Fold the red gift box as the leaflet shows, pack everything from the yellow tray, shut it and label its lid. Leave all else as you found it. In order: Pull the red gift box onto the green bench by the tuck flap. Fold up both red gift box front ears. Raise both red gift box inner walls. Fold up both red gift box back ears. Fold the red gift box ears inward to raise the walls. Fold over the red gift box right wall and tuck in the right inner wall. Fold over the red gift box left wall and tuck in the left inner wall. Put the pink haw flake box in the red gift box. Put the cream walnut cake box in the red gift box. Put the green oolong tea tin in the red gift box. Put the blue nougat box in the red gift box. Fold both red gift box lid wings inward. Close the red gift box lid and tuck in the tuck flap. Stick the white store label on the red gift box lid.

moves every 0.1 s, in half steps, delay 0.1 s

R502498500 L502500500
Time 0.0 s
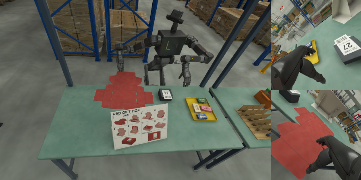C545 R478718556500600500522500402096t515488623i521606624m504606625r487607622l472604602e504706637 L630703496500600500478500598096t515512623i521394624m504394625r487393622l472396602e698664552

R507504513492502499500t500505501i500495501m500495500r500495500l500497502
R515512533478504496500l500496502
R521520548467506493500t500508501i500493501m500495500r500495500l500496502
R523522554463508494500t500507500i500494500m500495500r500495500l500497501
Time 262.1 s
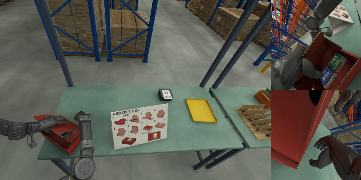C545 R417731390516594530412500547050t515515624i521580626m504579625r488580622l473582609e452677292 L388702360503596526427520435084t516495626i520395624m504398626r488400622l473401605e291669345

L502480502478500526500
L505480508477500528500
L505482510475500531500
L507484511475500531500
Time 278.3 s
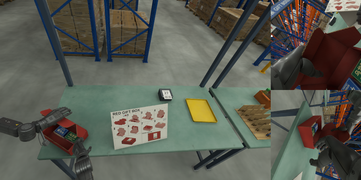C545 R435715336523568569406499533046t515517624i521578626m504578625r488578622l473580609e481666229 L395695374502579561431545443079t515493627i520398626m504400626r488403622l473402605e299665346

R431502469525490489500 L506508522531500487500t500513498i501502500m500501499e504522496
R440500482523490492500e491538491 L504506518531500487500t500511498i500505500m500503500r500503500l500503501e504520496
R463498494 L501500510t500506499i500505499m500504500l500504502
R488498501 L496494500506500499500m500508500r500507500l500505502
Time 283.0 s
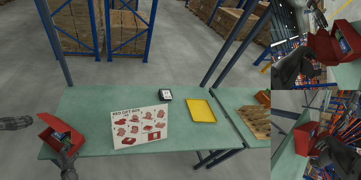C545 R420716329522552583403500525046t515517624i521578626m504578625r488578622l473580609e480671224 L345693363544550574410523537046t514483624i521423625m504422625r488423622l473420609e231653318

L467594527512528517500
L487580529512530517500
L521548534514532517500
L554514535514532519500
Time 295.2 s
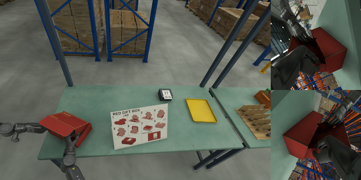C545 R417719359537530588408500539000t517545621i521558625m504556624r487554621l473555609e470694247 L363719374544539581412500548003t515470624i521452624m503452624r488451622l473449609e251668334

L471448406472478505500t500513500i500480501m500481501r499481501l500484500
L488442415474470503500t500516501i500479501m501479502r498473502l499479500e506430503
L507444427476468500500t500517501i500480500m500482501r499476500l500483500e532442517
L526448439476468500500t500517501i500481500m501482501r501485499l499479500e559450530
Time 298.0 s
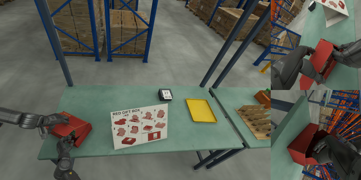C545 R411718343528551582405500532010t516538622i519564625m504563624r488561622l473562609e476682244 L392699358480598506431491428096t515513623i521393624m504394625r487393622l472396602e305639344

R582490476486500505500i501510500r500511500l500513500 Li500502500
R595486507494500503500t500492500i501505500m500505500
R589478544494502503500t500497500
R578472575492502503500 Li500502501
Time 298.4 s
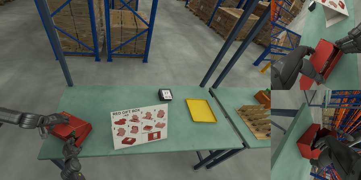C545 R425717338525562574405500532048t515516624i521579625m504579625r488578622l473581610e481668235 L392699358480598506431491428096t515513623i521394623m504394625r487393622l472396602e305639344

R567472586492502503500 L496500500i501502501
R557474593492502503500 Li501504501
R548482596492502503500 Li500505501
R528496602488502505500e479506594 Li500506502
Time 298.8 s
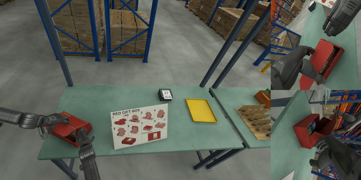C545 R440712355525567570406500533050t515515624i521579625m504579625r488580622l473581610e480663245 L392699358481598506431491428096t515513623i521395624m504394625r487393622l472396602e305639344

R504514604483502508500e467512612 Li500509503
R476530599479504508500e455516617 Li500510503
R454544589477504508500e445520614
R442552580479504508500e436524609
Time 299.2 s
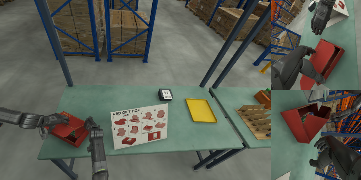C545 R442715376522575562406499535050t515515624i521579625m504579625r488580622l473581610e474666267 L392699358480598506431491428096t515513623i521400626m504394625r487393622l472396602e305639344

R437556577481504508500e428526602
R436550563479504508500 Li499505501
R438538546475504509500
R444526528473506511500
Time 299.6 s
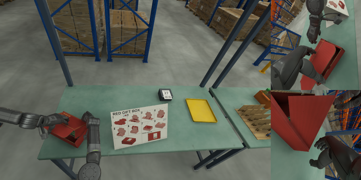C545 R430726392519585549407499537050t515515624i521579625m504579625r488580622l473581610e460670287 L392699358480598506431491428096t515513623i521402626m504394625r487393622l472396602e305639344

R451516513473506511500
R466506503481504508500
R482500500 Li500503500
hold
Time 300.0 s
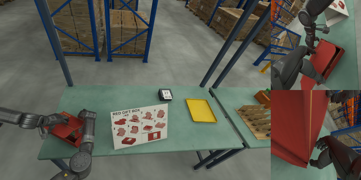C545 R421731395514594532408500540050t515515624i521579625m504579625r488580622l473581610e448671298 L392699358481598506431491428096t515513623i520403626m504394625r487393622l472396602e305639344

hold
hold
Li501503501
Li501504501
R498496496
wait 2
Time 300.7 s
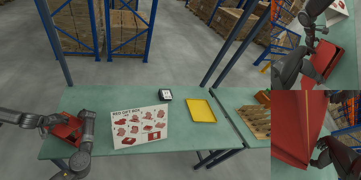C545 R420731395513594531408500540050t515515624i521579625m504579625r488580622l473581610e448671298 L392699358480598506431491428096t515513623i521403626m504394625r487393622l472396602e305639344

R495496494 L500500504i500504501e504500500
R493496493 L501504510500500498500e504502500
R493498493 L501504510505498493500i500504501e500500500
L499504510511498489500t500498501
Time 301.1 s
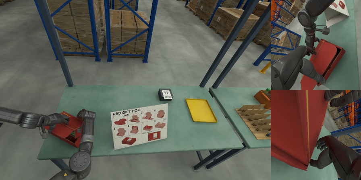C545 R420730394513594532408499540050t515515624i521579625m504579625r488580622l473581610e449671297 L393700359481598506431491428096t515514622i521406627m504394625r487393622l472396602e306638344

L499502510517500484500t500496502
L499506510520500482500t500494502i501500500
L499510510520500480500t499492503i501499500
L499514510518500482500t499491503i501498500
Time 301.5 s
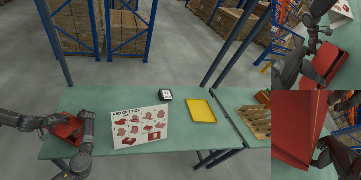C545 R420731394514594531409500541050t515515624i521579625m504579625r488580622l473581610e449671297 L393701361490598516431505428096t516517621i521407627m504394625r487393622l472396602e303640345

L499510506511500489500t498490503i500498499
Lt498489503i500498499
Lt498489503
Lt498490503i500501501
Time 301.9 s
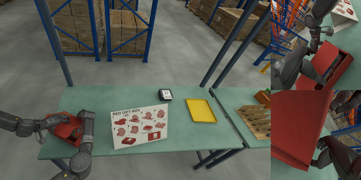C545 R419731394514594531409500541050t515515624i521579625m504579625r488580622l473581610e449671297 L393702362498597523432516428096t516515622i521404626m504394625r487393622l472396602e301642345

R498498498500498498500 Lt499490503i500503501
Li500502501
Ri501501501 Lt499490503i500501500
L499506506506502495500t499489503i500502500m500501500r500501500l500501500
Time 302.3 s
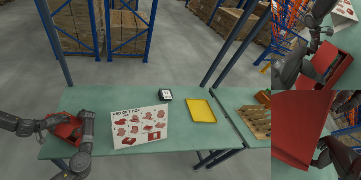C545 R419731394514594531408500540050t515515624i520579625m504579625r488580622l473581610e449671297 L394702362498597523432516428096t515513623i521402626m504394625r487393622l472396602e301642345

L499516508513502489500t499489503i500502500
L497526510518502482500t499493502i500498500m500502500r500502500l500501501
L495530511524502478500t499493502i501498500
L495532511524500478500t500498501i501501501r500505500l500503502
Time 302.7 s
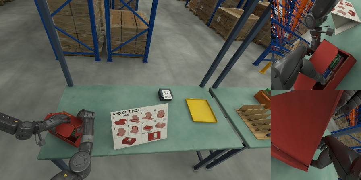C545 R419731394514594531408500540050t515515624i521580626m504579625r488580622l473581610e449671297 L394705364505595531433526430096t515511623i520400626m504395625r488394622l472397602e299646346

Ri502500499 L497530512524500478500t500493502i500508501m500503501r500508500l501506503e488554501
R498498496 L502530516518500482500e492542501
L505528526507502491500t499493502m500503501r500505500l500504502e498524500
Ri501500500 L507528527498500502500t499494501m500503500r500503500l500503501
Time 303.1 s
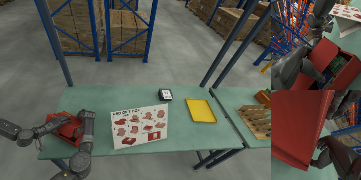C545 R420730394514594531408500540050t515515624i521579625m504579625r488580622l473581610e449671297 L394711367518588545438546436093t516509624i521403626m504398625r488402622l472402605e296656346

L509518525497500506500i500504500l500502501
L506514520495500507500r500502500
L504512516t498497501i500505500m500502500r500503500l500502501
L501508512498500502500t498496501i501505501m500503500r500503500
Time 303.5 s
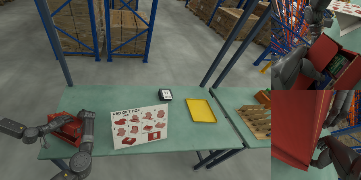C545 R420731394514594531408500540050t515515624i521579625m504579625r488580622l473581610e449671297 L396715371516589542437542435087t516505625i520404626m504401625r488405622l472404607e298657346

Ll500502501
Ri500501500 L498502502
hold
Li500505500
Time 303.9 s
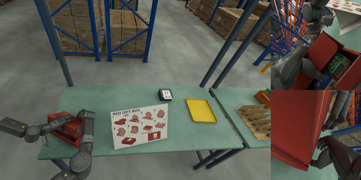C545 R419731394514594531408500540050t515515624i521579625m504579625r488580622l473581610e449671297 L397716373515590542437541435084t515503625i521406626m504403625r488408622l473406608e299657346

hold
L496504496502500498500
L493508493504500496500
Ri501501501 L491518489509500491500
L489526489517502484500t500498500r500501500l500501500
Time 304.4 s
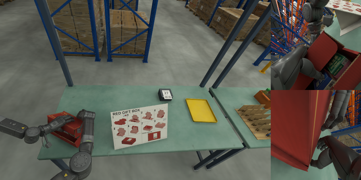C545 R419731394514594531408500540050t515515624i521579625m504579625r488580622l473581610e449671297 L396717372517588543438544435083t515503626i521405625m504403625r488408622l473407608e298659346

L489530489520502482500i500506501
L489532491520500480500e489554491
L489532495518500480500t499498500i500508501m500501500
L491530495516500482500t499496501i500510501m500502500r500501500
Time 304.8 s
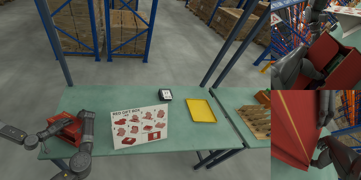C545 R419730394514594531408500540050t515515624i521580626m504579625r488580622l473581610e449671297 L396722371528579555444560443084t515502625i521404625m504404625r488409622l473408608e296669345

Ri501499499 L492518497506500495500t500494501i499511501
L494504499493500509500t500493501m500502500
L494494499483500516500t500493501i499514501
L494492499482500518500m500502500
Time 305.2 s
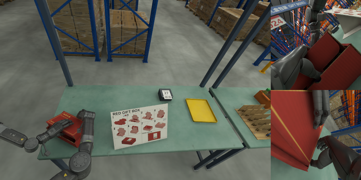C545 R419731394514594531408500540050t515515624i521579625m504579625r488580622l473581610e449671297 L395725370530577556445562444080t516500626i521403625m504405625r488409622l473408608e295673344

L494494499482498518500t499493500i499516501m500502500
L494494499482498518500t498491500m500503500e511460507
L494494499482500518500
L494496499482500520500t498494500i500512501m500502500l500501501
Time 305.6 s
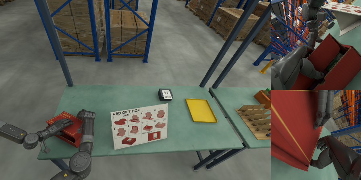C545 R419731394514594531408500540050t515515624i521579625m504579625r488580622l473581610e449671297 L395723370521586547439549438077t517498626i521404625m504407625r488410622l473408608e296666346

L492496499482500520500t499500500i500504501m500499500l500500501
L492494499482498518500t500502500i500499500m500499500
L494494497482498518500
L494494499482500518500
